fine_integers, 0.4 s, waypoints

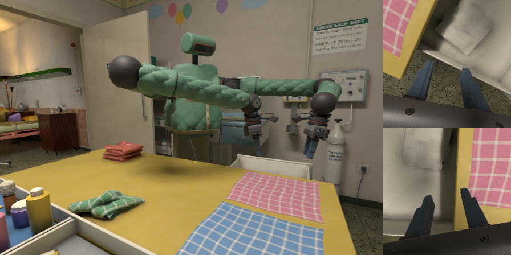R 598 150 903, 8 17 -98, 89 -46 0, 40. L 683 322 903, -8 -16 -98, -89 46 0, 40. Base. Camera 1330 -298 1143, -97 20 -16, 21 98 -2
59760,14967,90300,-25947,-15706,-2412,3975,68302,32237,90312,15475,-25487,1435,3957,0,0,0

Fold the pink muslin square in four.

69366,8395,90684,-21779,-21361,-1459,3975,69977,28992,90655,21302,-21810,1355,3957,-2,-2,-5
